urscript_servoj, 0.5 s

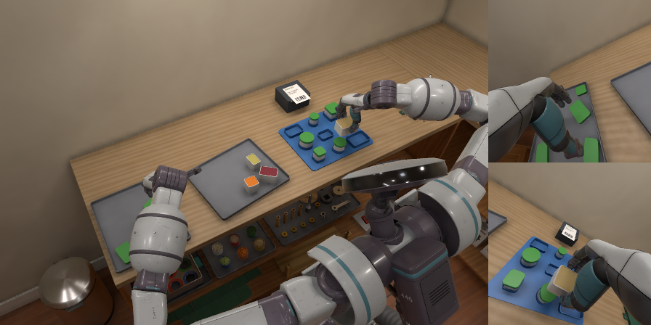R joints 148 77 -91 135 74 -87 68, 597 -312 143, 0 0 -100, 98 -18 0, 48, tips 21 24 153, 33 92 154, 9 92 154. L joints 129 82 -75 119 72 -82 50, 668 447 131, -2 -1 -100, -97 -22 2, 95, tips 21 0 154, 34 -115 154, 9 -116 155. Torso joints 274. Base. Camera -148 640 1248, 55 -35 -76, -55 -84 -1
servoj([2.5848, 1.3412, -1.5870, 2.3595, 1.2848, -1.5186, 1.1899]) # right
rq_move(153) # right
set_thumb([0.021, 0.024, 0.153]) # right
set_index([0.033, 0.092, 0.154]) # right
set_middle([0.009, 0.092, 0.154]) # right
servoj([2.2455, 1.4338, -1.3021, 2.0844, 1.2498, -1.4254, 0.8695]) # left
rq_move(52) # left
set_thumb([0.021, 0.000, 0.154]) # left
set_index([0.034, -0.115, 0.154]) # left
set_middle([0.009, -0.116, 0.155]) # left
set_torso([0.274])
set_base([0.000, 0.000, 0.0000])

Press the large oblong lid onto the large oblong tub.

servoj([2.4957, 1.5563, -1.6031, 2.3456, 1.2588, -1.3372, 0.8985]) # right
rq_move(184) # right
set_thumb([0.024, 0.059, 0.144]) # right
set_index([0.032, 0.075, 0.151]) # right
set_middle([0.008, 0.075, 0.149]) # right
servoj([2.1983, 1.3070, -1.4122, 1.9518, 1.0538, -1.4075, 1.0929]) # left
rq_move(53) # left
set_index([0.034, -0.114, 0.154]) # left
set_torso([0.273])
set_base([0.000, 0.000, -0.0002])
